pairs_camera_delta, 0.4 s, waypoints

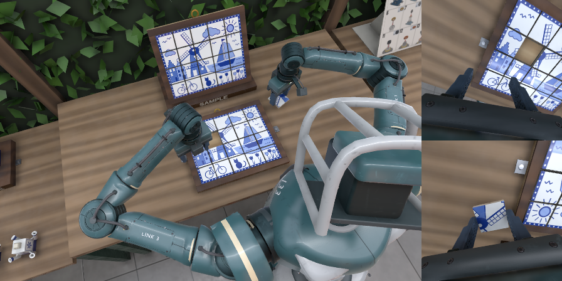R 250 -159 960, 4 43 90, -77 59 -25, 54. L -51 37 823, 4 43 90, 87 -47 18, 69. Base. Camera 864, -4 -44 -90

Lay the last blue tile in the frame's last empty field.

R: position x=-139 y=+78 z=-30 rotation rx=+0.1 ry=+5.5 rz=+11.3 grip=-8 | L: position x=-98 y=+35 z=-12 rotation rx=-0.2 ry=-2.9 rz=-5.6 | base forward=+0 left=+0 turn_left=+0.0
